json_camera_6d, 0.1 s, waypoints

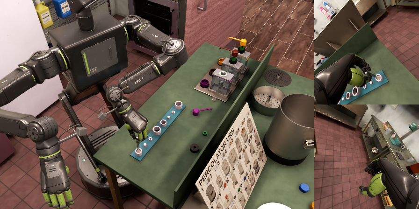R -275 273 848, 1 69 72, 30 69 -66, 50, tips 15 14 124, 21 79 125, 4 80 125, -12 80 122, -27 82 109. L -87 143 1163, 1 69 72, -83 -40 40, 9, tips 16 -36 124, 24 -60 125, 6 -59 125, -10 -40 66, -22 -39 59. Base. Camera 1066, -1 -69 -73
{"right": {"position": [-0.275, 0.273, 0.848], "rotation": [0.952, -0.227, 0.203, 0.304, 0.686, -0.660], "gripper": 0.050, "thumb": [0.015, 0.014, 0.124], "index": [0.021, 0.079, 0.125], "middle": [0.004, 0.080, 0.125], "ring": [-0.012, 0.080, 0.122], "little": [-0.027, 0.082, 0.109]}, "left": {"position": [-0.087, 0.143, 1.163], "rotation": [-0.564, 0.602, -0.565, -0.826, -0.400, 0.397], "gripper": 0.009, "thumb": [0.016, -0.036, 0.124], "index": [0.024, -0.060, 0.125], "middle": [0.006, -0.059, 0.125], "ring": [-0.010, -0.040, 0.066], "little": [-0.022, -0.039, 0.059]}, "base": [0.000, 0.000, 0.000]}

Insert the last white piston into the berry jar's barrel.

{"right": {"position": [-0.275, 0.274, 0.848], "rotation": [0.952, -0.228, 0.203, 0.305, 0.686, -0.660], "gripper": 0.051, "thumb": [0.015, 0.015, 0.124], "index": [0.021, 0.079, 0.125], "middle": [0.004, 0.079, 0.125], "ring": [-0.012, 0.081, 0.122], "little": [-0.027, 0.082, 0.109]}, "left": {"position": [-0.087, 0.143, 1.163], "rotation": [-0.563, 0.603, -0.565, -0.826, -0.400, 0.397], "gripper": 0.001, "thumb": [0.015, -0.039, 0.124], "index": [0.024, -0.056, 0.125], "middle": [0.006, -0.054, 0.125], "ring": [-0.011, -0.040, 0.065], "little": [-0.021, -0.039, 0.059]}, "base": [-0.001, 0.001, 0.000]}
